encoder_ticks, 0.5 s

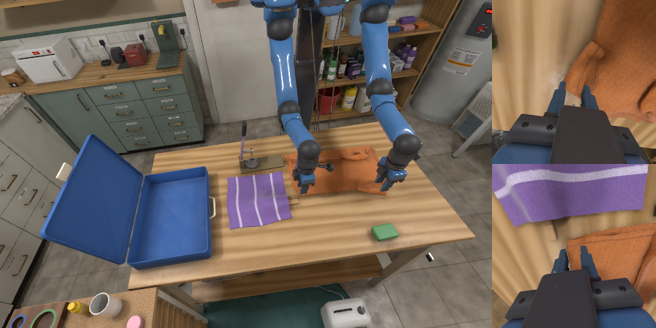R joints 3 40 69 0 -108 88, 653 -242 43, 0 0 -100, -100 1 0, 26. L joints -13 54 42 0 -96 -77, 700 72 46, 0 0 -100, -100 1 0, 32. Torso joints 652. Base. Camera 1165 -481 837, -66 2 -75, 13 99 -8
2077,2500,2833,2046,814,3046,26,1901,2664,2525,2050,958,1167,32,652,0,0,2048

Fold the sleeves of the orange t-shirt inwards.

2077,2499,2836,2046,812,3046,26,1901,2662,2532,2050,953,1168,32,626,0,0,2048
